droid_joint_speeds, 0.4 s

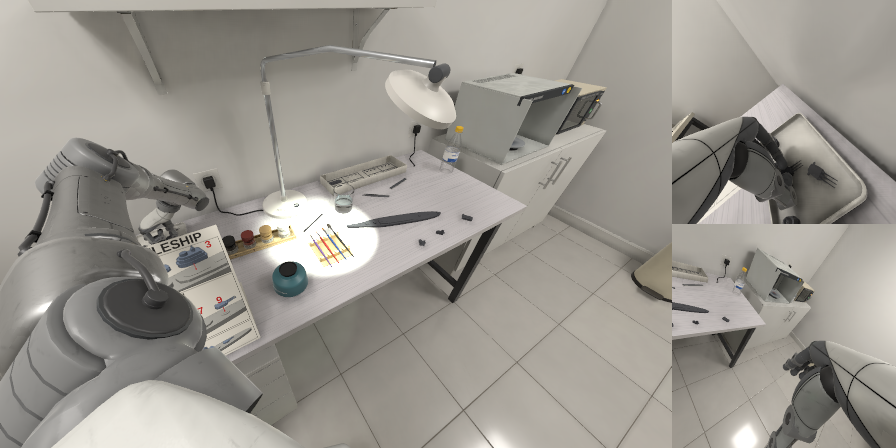R joints 53 68 -25 127 65 -98 58, 603 -301 357, 0 0 -100, 100 0 0, 104, tips 9 -10 133, 25 112 135, 7 113 135, -11 113 131. L joints 43 87 -96 61 94 -70 140, 297 884 9, 0 0 -100, 89 -45 0, 0, tips 18 -39 123, 19 -63 124, 7 -47 74, -11 -44 66. Torso joints 674. Base. Head 34 41. Camera 124 49 631, 62 42 -66, 57 -82 0

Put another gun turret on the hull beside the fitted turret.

[0.00, 0.00, 0.00, 0.00, 0.00, 0.00, 0.00, 0.00, 0.000, 0.000, 0.000, 0.000, 0.000, 0.000, 0.000, 0.000, 0.000, 0.000, 0.000, 0.000, 0.05, 0.09, 0.02, 0.10, -0.03, -0.06, 0.01, 1.00, 0.000, 0.000, 0.000, 0.000, 0.000, 0.000, 0.000, 0.000, 0.000, 0.000, 0.000, 0.000, 0.000, 0.000, 0.000, 0.000, 0.00, 0.00]
